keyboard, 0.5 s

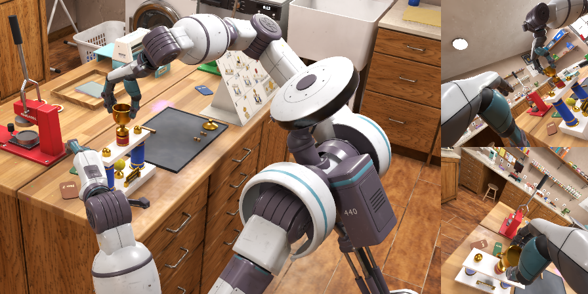R -222 808 1558, -1 100 0, -85 -1 53, 48, tips 20 24 153, 35 92 155, 9 93 154. L -285 858 1271, -38 66 65, 33 75 -57, 119, tips 21 14 152, 30 -130 154, 6 -130 154. Base. Camera 1081, 4 51 86, 100 -8 0

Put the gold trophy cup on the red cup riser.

R> z3 thumb -4 -36 10 index 3 20 4 middle 1 17 5
